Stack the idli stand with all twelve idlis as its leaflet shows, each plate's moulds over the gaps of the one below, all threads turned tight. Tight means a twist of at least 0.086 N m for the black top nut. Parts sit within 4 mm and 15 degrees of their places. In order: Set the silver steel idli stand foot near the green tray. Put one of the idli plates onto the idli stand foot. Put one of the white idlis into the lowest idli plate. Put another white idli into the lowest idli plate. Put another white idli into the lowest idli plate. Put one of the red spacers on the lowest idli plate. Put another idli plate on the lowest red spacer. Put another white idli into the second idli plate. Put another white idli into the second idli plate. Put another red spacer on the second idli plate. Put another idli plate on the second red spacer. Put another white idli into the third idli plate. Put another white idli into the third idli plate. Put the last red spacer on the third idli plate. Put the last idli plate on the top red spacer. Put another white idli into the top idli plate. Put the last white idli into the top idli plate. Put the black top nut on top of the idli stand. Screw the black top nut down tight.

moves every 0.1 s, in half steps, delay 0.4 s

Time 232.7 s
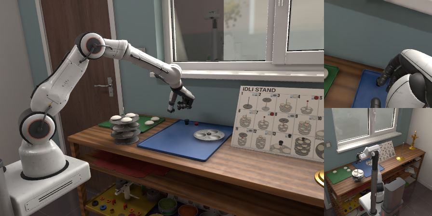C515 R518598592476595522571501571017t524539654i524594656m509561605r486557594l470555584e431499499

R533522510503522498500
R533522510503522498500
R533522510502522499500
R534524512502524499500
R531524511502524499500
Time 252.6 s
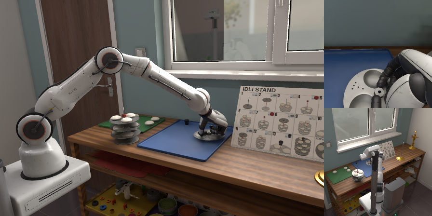C515 R556621554485593534591500541007t525545654i526585657m509562605r486557594l470556585e450513488

Rt501511495i502490494m500500495r500500496l501501496
Rt500508498i501492497m500500495r500500496l501501496
Rt500506499i501494498m500500496r500500496
Rm500500496r500501496l500501497
Rt500507498i501493497m500500496r499501496l500501497
R498496501t501509497i502491496m500500496r499501496l500501497
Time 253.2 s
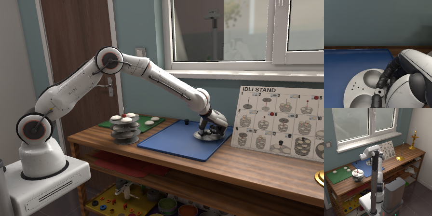C515 R556621554485593534591500541004t525547653i526583656m509561600r486557589l470556581e450513488

R497488499t501511496i502490495m500501496l500501497
R494474499t501509496m500501497r500502497l500501497
R481454500500498500500t501507497i501492496m500501497l500501498
R459440502500492500500t501508497i501491496m500502498r500502499
R437434505500484500500t501510496i502489495r499502499
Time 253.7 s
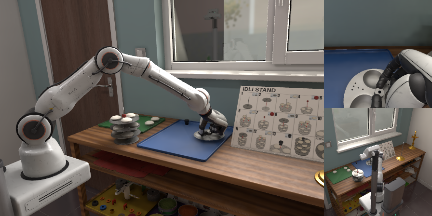C515 R556621554485593534591500541004t525547654i526583656m509562592r486557582l470558575e450513488

R421434505500478500500t501512496i502488494r499502499
R413436505498474501500t502513495i503487493
R411438505498472501500t502514494i503486492
R409440506499472503500
R407440507499472503500
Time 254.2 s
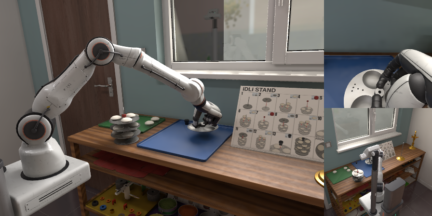C515 R546608555483593533588499548005t524547654i525583657m509564589r486560580l469559572e443504486

R409440506499472503500
R409440506500472504500
R409442506500472504500
R406446505499472503500
R403448507499472503500
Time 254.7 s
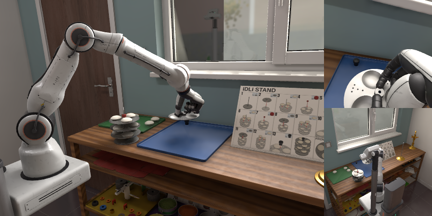C515 R521592557476593528574499567005t524547654i526583657m509564589r485561579l469559572e428491483

R402452506499472503500
R402458506499472503500
R398464508500470504500
R396472507499472506500
R396478507498472504500
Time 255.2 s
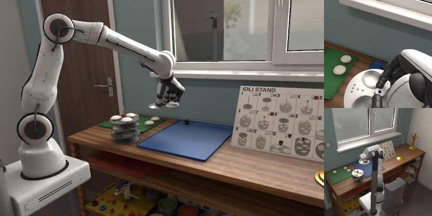C515 R496577558471593521556499583005t524547654i526583657m509564589r485561579l469559572e412483479

R393488507499472503500
R396500507499474503500
R406510505499476503500
R421514505499478503500
R446514504500484504500
